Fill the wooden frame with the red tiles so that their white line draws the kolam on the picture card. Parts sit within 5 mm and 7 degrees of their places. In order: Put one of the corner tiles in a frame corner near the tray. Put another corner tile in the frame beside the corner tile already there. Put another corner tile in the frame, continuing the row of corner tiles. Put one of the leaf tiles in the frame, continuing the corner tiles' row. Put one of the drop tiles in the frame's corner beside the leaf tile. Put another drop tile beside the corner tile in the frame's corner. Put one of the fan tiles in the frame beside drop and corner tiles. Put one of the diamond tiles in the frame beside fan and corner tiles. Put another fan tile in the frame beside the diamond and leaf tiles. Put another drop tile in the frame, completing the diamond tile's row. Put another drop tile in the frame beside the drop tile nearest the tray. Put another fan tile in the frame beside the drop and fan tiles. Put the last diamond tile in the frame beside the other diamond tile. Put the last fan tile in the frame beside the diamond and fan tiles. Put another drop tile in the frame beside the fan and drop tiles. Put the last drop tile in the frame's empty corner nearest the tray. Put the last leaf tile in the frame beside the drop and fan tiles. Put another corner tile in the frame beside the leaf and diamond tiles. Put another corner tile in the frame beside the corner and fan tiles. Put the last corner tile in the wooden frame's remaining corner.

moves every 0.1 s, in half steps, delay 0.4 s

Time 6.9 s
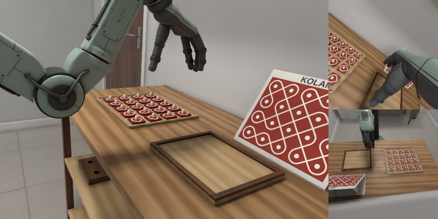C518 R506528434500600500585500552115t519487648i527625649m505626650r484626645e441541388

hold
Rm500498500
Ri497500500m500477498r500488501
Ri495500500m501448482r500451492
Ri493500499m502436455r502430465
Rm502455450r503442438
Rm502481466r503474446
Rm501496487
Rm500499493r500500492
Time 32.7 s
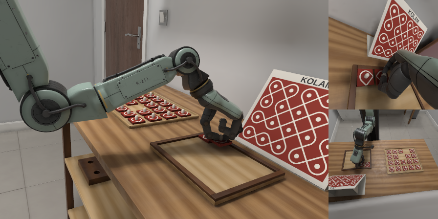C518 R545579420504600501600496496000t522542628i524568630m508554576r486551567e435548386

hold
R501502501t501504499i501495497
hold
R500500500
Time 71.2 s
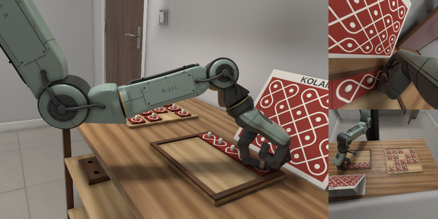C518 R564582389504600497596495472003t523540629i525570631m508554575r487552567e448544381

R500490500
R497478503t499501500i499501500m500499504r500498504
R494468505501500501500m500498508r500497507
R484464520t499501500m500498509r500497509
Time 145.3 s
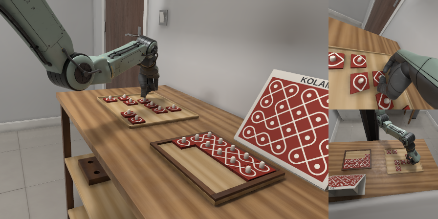C518 R482580526500600500514500599005t523539628i524574630m508552589r487549580e436535424

hold
hold
Rt499502500i500499500
Rt500505500i501495500
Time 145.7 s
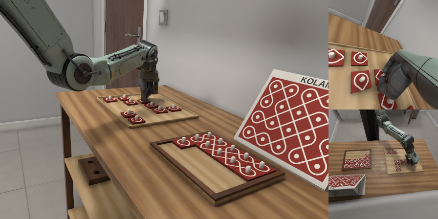C518 R482584526500600500514500599005t523539628i524574630m508552589r487549580e436535424

hold
Ri500495500
Rt500499500i500499500
Rt500501499i500498499m500500498r500500498
Rt500504497i501496497m500500496r500500496
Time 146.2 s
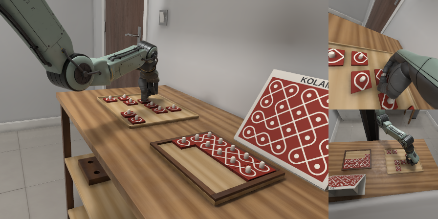C518 R482584526500600500514500599001t522542628i524572631m508552589r487549580e436535424

hold
Rt501505498i501495498m500500496r500500496
Rm500500496r500500497
Rm500500496r500500497
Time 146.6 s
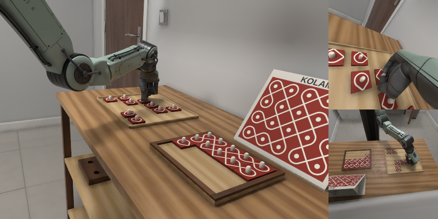C518 R482584526500600500514500599000t522542628i524570631m508552588r487549579e436535424

Rm500500496r500501497
Ri501495498m500500496r500501497
hold
R500492500m500501497r500501497
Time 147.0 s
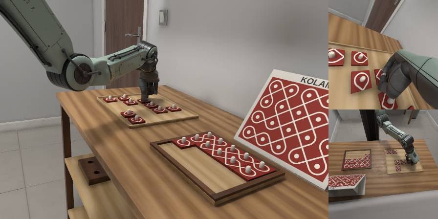C518 R482584526500600500514500599000t522543628i525569630m508552583r487549574e436535424

R500482497
R502472490500504500500
R508464479500508500500m500501499r500501498
R516456461500516500500
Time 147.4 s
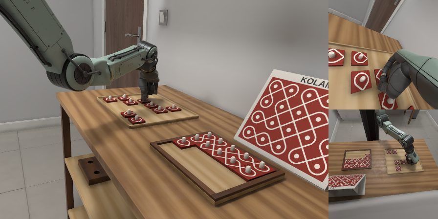C518 R482584526500600500514500599000t523543628i525569630m508552578r487550570e436535424

R522454442500526500500
R529456422499532501500
R534460412499536501500
R537468407499538501500
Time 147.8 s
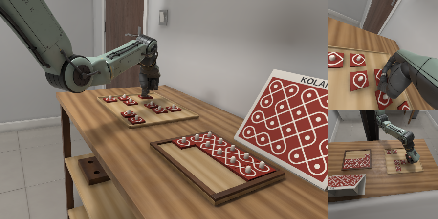C518 R483577523500600500519500598000t523543628i525569630m508554576r487551568e436536422

R536476403497538500500
R537484398497538500500
R539488397497536500500
R537494396497536500500
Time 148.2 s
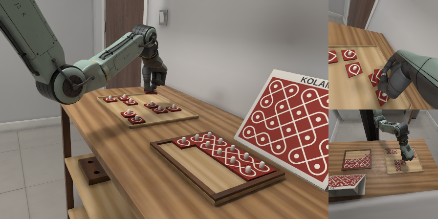C518 R490567506500600501543499590000t523543628i525569630m508554576r487551567e433542413

R537498396499536501500
R534504395499536501500
R534506395497536500500
R536508394497536500500
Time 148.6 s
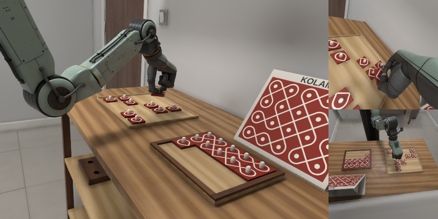C518 R498563483500600501566499575000t523543628i525569630m508554576r487551567e430546403

R536510394497536500500
R534512395497536500500
R534512395497536500500
R534512395497536500500
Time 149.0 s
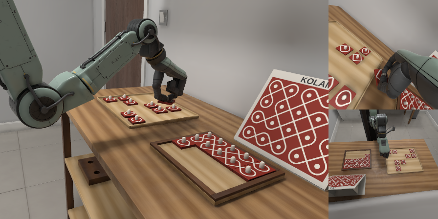C518 R506564460500600501584499554000t523543628i525569630m508554576r487551567e426550393

R534516395497538500500
R534518398497538500500
R531522401497536500500
R526524416499532499500
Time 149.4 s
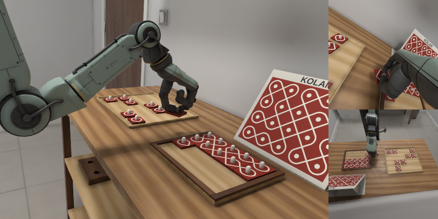C518 R513566437500600501596500529000t523543628i525569630m508554576r487551567e422552386

R521524434499528499500
R515524457497518500500
R508520473497510500500
R505514487
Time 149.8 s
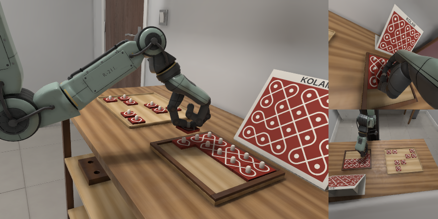C518 R520570415500600501600500502000t523543628i525569630m508554576r487551567e420552381

R502508496
R500504500
hold
R500500500500502500500
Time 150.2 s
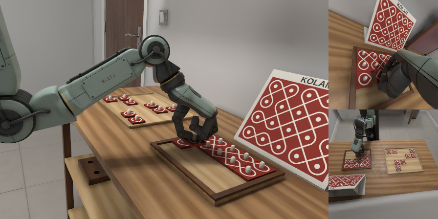C518 R523575407500600500600500490000t523543628i525569630m508554576r487551567e419553379

R500500500
hold
hold
R501510501500500494500
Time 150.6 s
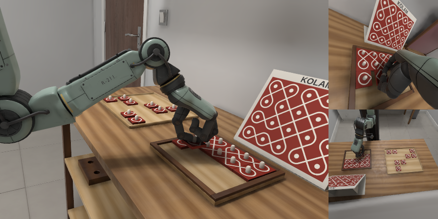C518 R523576407500600500599500490000t523543628i525569630m508554576r487551567e418553379

R501520501501500489500
R500524500500500492500
R499524501
R500518500
R501510501
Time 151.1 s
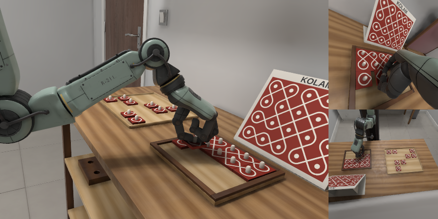C518 R523577407501600500599499489000t523543628i525569630m508554576r487551567e417553379

R501504504
R501502507
R501502504
hold
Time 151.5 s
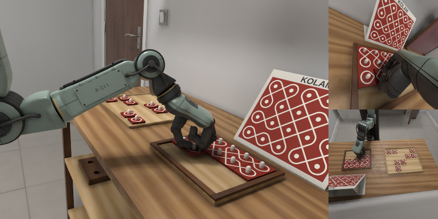C518 R523581407505600500599495489000t523543628i525569630m508554576r487551567e414553378

R500502500
hold
hold
Rt501504499i501496498
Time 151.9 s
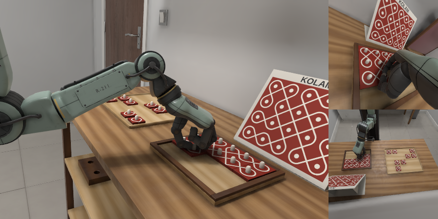C518 R524582408505600500599495489000t523543628i525569630m508554576r487551567e414553378

Rt500501500i500499500
Rt500499500i500501500
hold
Rt500499500i500501500
Rt500499500i500501500
R500500500t500497500i499503500
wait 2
Ri500502500
R500498500i500501500
R500492500
R499484501m500499503r500499503
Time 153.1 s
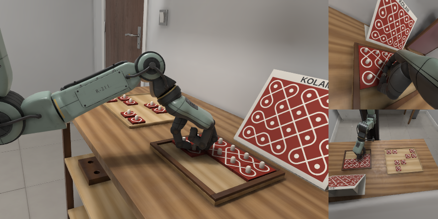C518 R524582408505600500599495489005t522539628i524572630m508554576r487551567e414553378

R498472507500496500500t500501500m500498508r500497507
R498464515499490501500m500498509r500498509
R493466534498482504500t500500501m500500508
R488470552500474503500m500500505r500500505
R483476564500468503500r500500504
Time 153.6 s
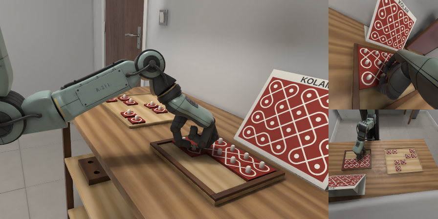C518 R524581408505600500599495489006t522538628i524574630m508554577r487551568e414553378

R480480573498464504500m500500502
R479482578500462503500
R479482581500462503500
R478480583500462503500
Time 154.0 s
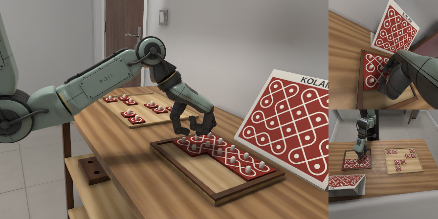C518 R522573415504600500600496502005t522539628i524574630m508552587r487549577e417553380

R476480584501462504500
R475486585503462503500
R476496587501462501500
R478502588501462501500
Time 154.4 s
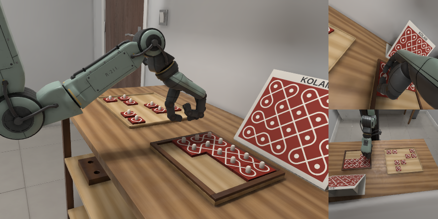C518 R517569432502600499595498530006t522538629i524574630m508552589r487549580e421552383

R478506588501464501500
R478510585503464500500
R478514585503462500500
R476516584501462501500
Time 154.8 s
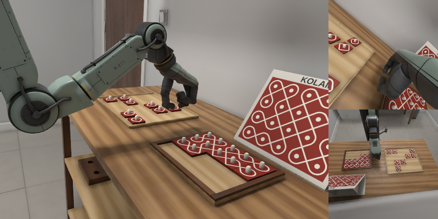C518 R512566451501600499583500556006t522538629i524574630m508552589r487549580e426550389

R478518583501462501500
R479520581503462500500
R482522576503464500500
R484524563503468500500
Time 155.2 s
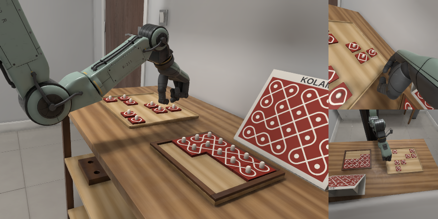C518 R507568470500600499563500577006t522538629i524574630m508552589r487549580e431548396

R486524550503474500500
R491522535503484500500
R495518521501490499500
R497514508500494500500
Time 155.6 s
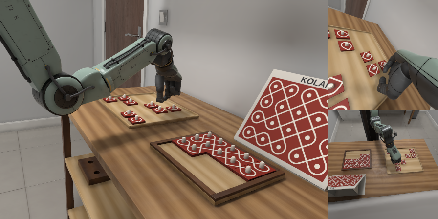C518 R502572488500600499539501592006t522538629i524574630m508552589r487549580e436544404

R500508503
hold
hold
hold
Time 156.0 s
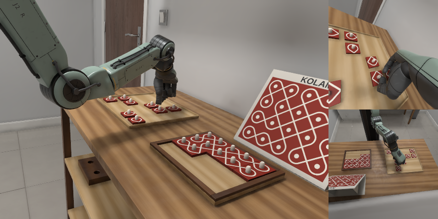C518 R500577496500600500525500597006t522538629i524574630m508552589r487549580e438542408

R500500500
hold
hold
R499508501
R499518501
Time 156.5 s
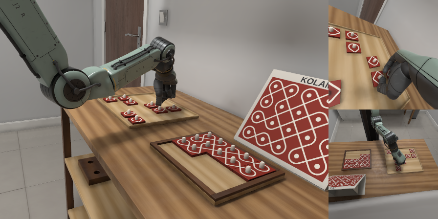C518 R500578497500600500524500597006t522538629i524574630m508552589r487549580e438542408

R497522500
R499520499
R500516500
R500510500
hold
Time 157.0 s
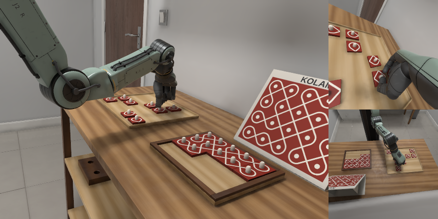C518 R500581497500600500524500597006t522538629i524574630m508552589r487549580e438542408

R500502500
Rt500502500i500499500
Rt500505500i500496501
hold
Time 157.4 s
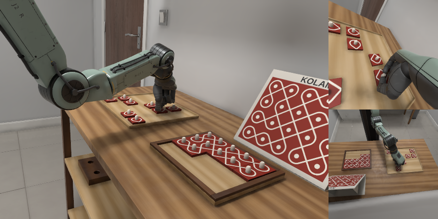C518 R500584497500600500524500597006t522538629i524574630m508552589r487549580e437543407

Rt500499500i500495500
Ri501495500
Rt500501499i500499499
Rt500505498i500499499m500500498r500500498
Rt501508497i501497498m500500496r500500496
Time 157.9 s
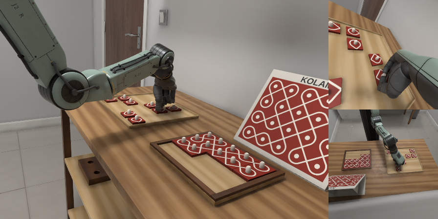C518 R500584497500600500524500597001t522542629i524571631m508552589r487549580e437543407

Rt501506497i501496498
Rt501506498i501495498m500500496r500500497
Rm500500496r500500497
Rm500500496r500500497
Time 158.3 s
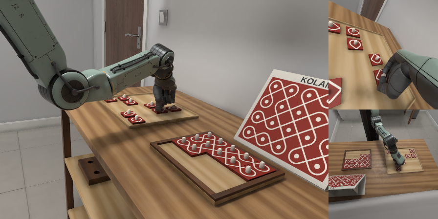C518 R500584497500600500524500597001t522541629i524569630m508552589r487549579e437543407

Rm500500496r500500497
R500498500m500500496r500501497
R500492500
R500484497m500501497r500501497
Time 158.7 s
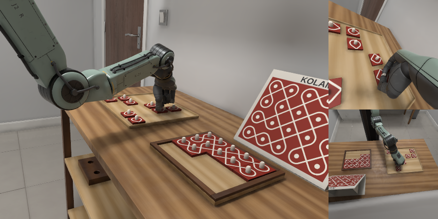C518 R500584497500600500524500597000t522543628i525569630m508552583r487549575e437543407

R503472492500504500500
R505462482500510500500
R510458466500518500500m500501499r500501498
R514460450500526500500
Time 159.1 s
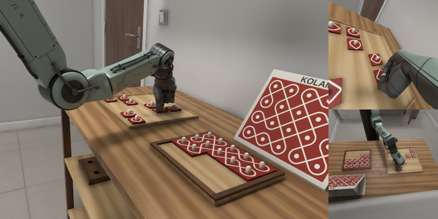C518 R500583497500600500524500597000t522543628i525569630m508552578r487550571e437543407

R520464436500532500500
R523468427499536501500
R525474423499538501500
R525480420500538500500
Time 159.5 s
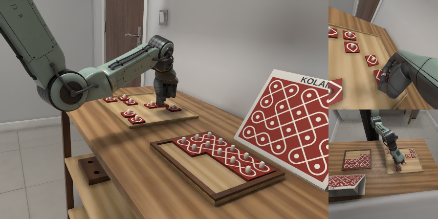C518 R501576492500600500532500595000t522543628i525569631m508554576r487550568e436544405

R525486418500538500500
R525490415497538500500
R528496412497536500500
R529500411497536500500
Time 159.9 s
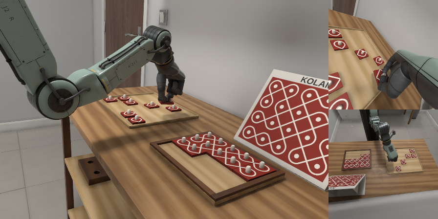C518 R505568477500600501555499583000t522543628i525569631m508554576r487551567e433547399

R527504411499538501500
R525504409499538501500
R528506409497538500500
R528508409497538500500
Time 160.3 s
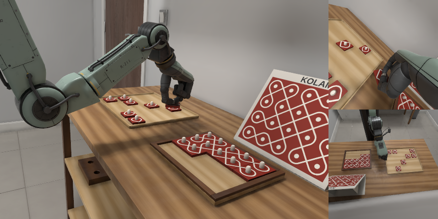C518 R511566458500600501577499564000t522543628i525569631m508554576r487551567e429549391

R528508409497538500500
R527508411499536499500
R525510412499536499500
R527510413497538500500
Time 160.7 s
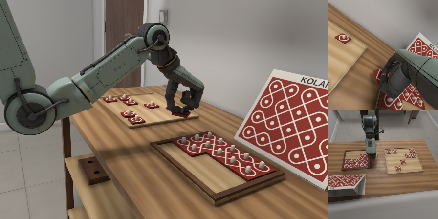C518 R517567439500600501592500540000t522543628i525569631m508554576r487551567e425551386

R526510416497538500500
R523512422497538500500
R520516433497532500500
R517518447499526499500
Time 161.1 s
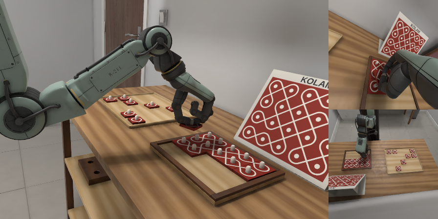C518 R523569419500600501599500513000t522543628i525569631m508554576r487551567e423552382

R511520465499518499500
R507520480497510500500
R503514492
R500508497
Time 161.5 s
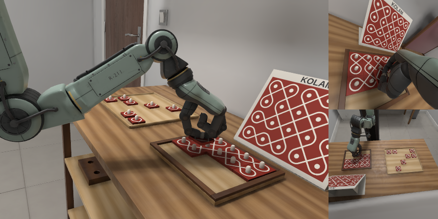C518 R528571402500600500599500485000t522543628i525569631m508554576r487551567e423552380

hold
hold
hold
hold
